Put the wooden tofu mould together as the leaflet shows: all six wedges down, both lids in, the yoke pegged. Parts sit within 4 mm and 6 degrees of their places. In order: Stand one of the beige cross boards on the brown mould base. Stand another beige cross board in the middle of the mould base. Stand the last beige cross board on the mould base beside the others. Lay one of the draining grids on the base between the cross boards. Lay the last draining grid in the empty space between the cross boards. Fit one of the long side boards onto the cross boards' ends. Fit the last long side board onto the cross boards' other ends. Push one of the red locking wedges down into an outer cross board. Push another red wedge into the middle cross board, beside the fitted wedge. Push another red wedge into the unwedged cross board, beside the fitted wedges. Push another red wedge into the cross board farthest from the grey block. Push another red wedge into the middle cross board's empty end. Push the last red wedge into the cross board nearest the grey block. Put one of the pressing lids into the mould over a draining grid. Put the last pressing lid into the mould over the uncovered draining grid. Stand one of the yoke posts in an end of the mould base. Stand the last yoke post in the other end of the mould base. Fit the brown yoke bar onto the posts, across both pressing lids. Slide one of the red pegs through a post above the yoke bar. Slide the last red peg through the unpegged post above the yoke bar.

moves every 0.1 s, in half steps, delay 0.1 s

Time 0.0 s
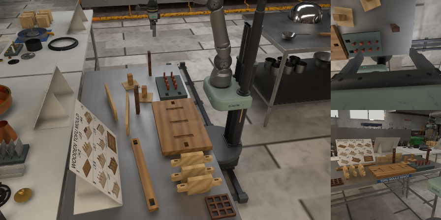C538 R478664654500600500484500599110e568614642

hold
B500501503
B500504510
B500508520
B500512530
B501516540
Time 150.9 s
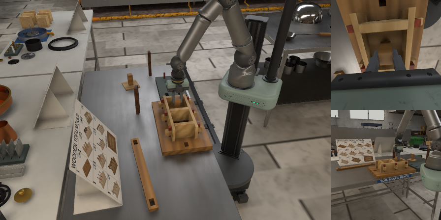C538 R513717540500600500599500516030e564584556

R500510500
R500510500
R500508500
R500506500
hold
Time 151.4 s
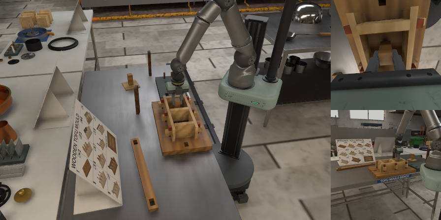C538 R513720540500600500599500516030e562586555

hold
R500502500500500500516
hold
hold
hold
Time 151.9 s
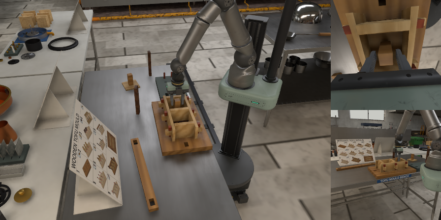C538 R513720540500600500599500516046e561586555

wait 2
R500478500
R499456502
R498452506
R490460513500500500512
R472472534500498500500
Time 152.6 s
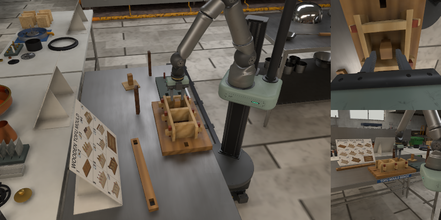C538 R512711542500600500599500516048e567582558

R451484561
R433492580500496500500
R427496588501494498500e456516534
R425498591500492500500
R423500594500492500500
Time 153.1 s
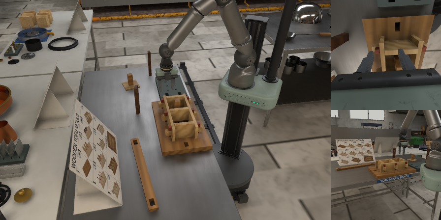C538 R494708562500600500598500521058e558585566

R424500593500492500500
R422500592500492500500
R424502593502492501500
R424504593502490501500
R424504593500490500500
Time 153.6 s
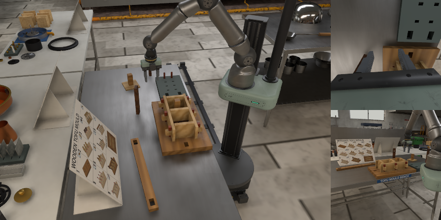C538 R475708585500600500596499528058e547592574

R424504593499492502500e450546552
R425506591500492503500e450552555
R425508591502492501500
R425514591500492500500
R425518591500494500500
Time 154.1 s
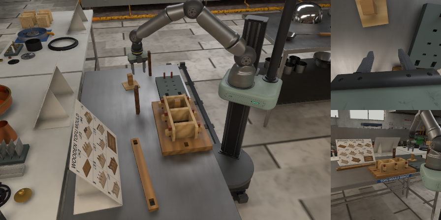C538 R452710613501600500593500537058e529611590

R432522582502496501500
R443528567500496503500
R464528543
R480526523
R491514505502498501500
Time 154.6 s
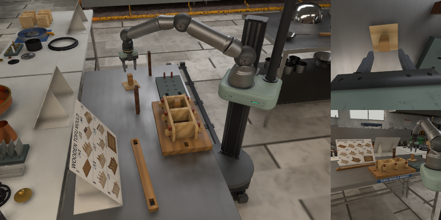C538 R440717628500600500592500539058e521628599

hold
hold
R500500500
R500504500
R500516500
